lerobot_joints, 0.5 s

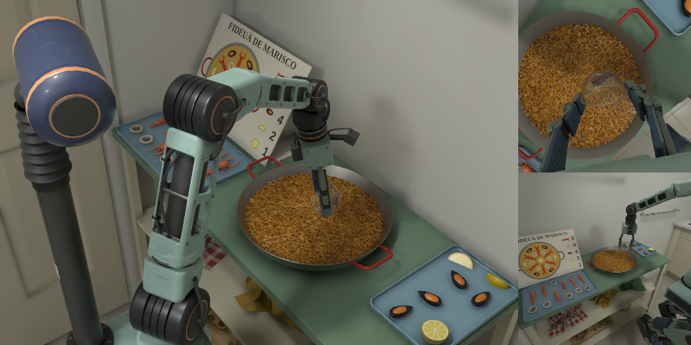R joints -27 16 -8 102 -6 55 53, 502 138 931, 16 -8 -98, -50 -87 -1, 70. Torso joints 230. Base. Camera -303 -703 1898, 47 63 -61, 80 -60 0
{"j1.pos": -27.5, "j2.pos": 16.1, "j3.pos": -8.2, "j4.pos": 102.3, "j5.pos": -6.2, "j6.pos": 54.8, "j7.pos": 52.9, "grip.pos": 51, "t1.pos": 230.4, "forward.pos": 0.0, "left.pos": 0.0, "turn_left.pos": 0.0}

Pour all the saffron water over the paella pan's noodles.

{"j1.pos": -11.7, "j2.pos": 22.1, "j3.pos": -7.8, "j4.pos": 95.1, "j5.pos": 9.8, "j6.pos": 72.4, "j7.pos": 30.3, "grip.pos": 45, "t1.pos": 230.4, "forward.pos": 0.0, "left.pos": 0.1, "turn_left.pos": 0.0}
